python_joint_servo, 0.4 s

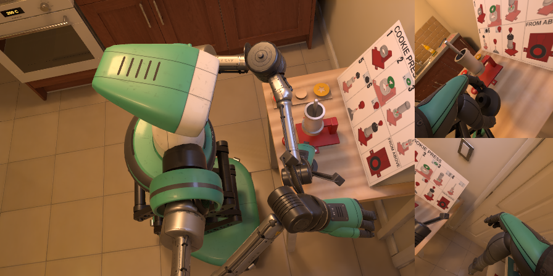R joints 28 112 26 110 111 -87 28, 410 -342 380, 0 0 -100, 100 0 0, 96, tips 15 -12 123, 21 106 124, 4 106 125, -13 107 122, -28 104 102. L joints 117 -14 -100 81 94 -115 159, 409 -106 100, 1 1 -100, -35 -94 -1, 66, tips 15 -6 124, 24 -86 125, 7 -87 125, -10 -40 58, -21 -40 53. Torso joints 183. Base. Camera 265 -529 1224, -12 45 -88, 98 -9 -18
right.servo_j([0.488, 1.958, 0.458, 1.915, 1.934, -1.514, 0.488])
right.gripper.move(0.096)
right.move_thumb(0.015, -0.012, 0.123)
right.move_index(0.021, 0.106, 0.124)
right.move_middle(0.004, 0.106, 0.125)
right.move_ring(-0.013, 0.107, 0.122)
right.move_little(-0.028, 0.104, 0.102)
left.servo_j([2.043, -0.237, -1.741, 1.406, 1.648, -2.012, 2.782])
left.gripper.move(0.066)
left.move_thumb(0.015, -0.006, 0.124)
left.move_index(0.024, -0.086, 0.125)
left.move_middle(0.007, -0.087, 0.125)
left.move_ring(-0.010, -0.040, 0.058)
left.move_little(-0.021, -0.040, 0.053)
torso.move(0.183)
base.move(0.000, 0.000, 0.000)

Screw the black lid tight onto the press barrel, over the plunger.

right.servo_j([0.491, 1.960, 0.459, 1.914, 1.936, -1.516, 0.488])
left.servo_j([2.457, -0.247, -1.959, 1.210, 2.222, -2.012, 2.860])
left.gripper.move(0.051)
left.move_thumb(0.015, -0.019, 0.124)
left.move_index(0.023, -0.080, 0.125)
left.move_middle(0.007, -0.079, 0.124)
left.move_ring(-0.010, -0.041, 0.056)
left.move_little(-0.021, -0.041, 0.052)
torso.move(0.182)
